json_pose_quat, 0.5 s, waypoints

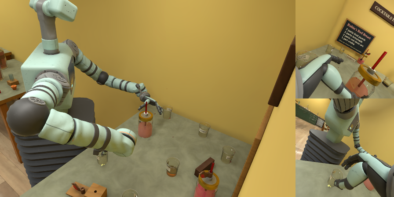R 208 -343 150, -31 21 -93, -9 96 25, 40, tips 13 13 104, 20 66 106, 5 66 105. L 466 -35 98, -38 -90 -24, -92 39 0, 81, tips 13 20 98, 18 -96 101, 4 -100 99. Camera 240 -990 759, 19 84 -51, 98 -19 5
{"right": {"position": [0.208, -0.343, 0.150], "rotation": [0.150, 0.061, -0.980, -0.117], "gripper": 0.040, "thumb": [0.013, 0.013, 0.104], "index": [0.020, 0.066, 0.106], "middle": [0.005, 0.066, 0.105]}, "left": {"position": [0.466, -0.035, 0.098], "rotation": [0.514, 0.434, -0.655, 0.344], "gripper": 0.081, "thumb": [0.013, 0.020, 0.098], "index": [0.018, -0.096, 0.101], "middle": [0.004, -0.100, 0.099]}}

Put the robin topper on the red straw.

{"right": {"position": [0.124, -0.414, 0.098], "rotation": [0.132, -0.230, -0.961, -0.075]}, "left": {"position": [0.466, -0.035, 0.097], "index": [0.018, -0.099, 0.098], "middle": [0.004, -0.100, 0.100]}}
